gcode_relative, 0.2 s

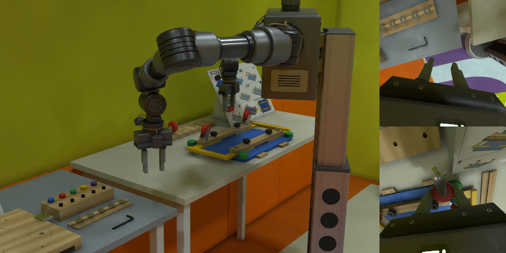R 312 -575 111, 0 0 -100, -48 -88 0, 49. L 451 359 143, 0 0 -100, -85 -53 0, 43. Base. Camera 66 1891 727, 17 -95 -28, -99 -17 0

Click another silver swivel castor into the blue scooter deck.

T1 G91 G1 X0.2 Y-0.3 Z39.4 A0.0 B0.0 C0.0 S42.7
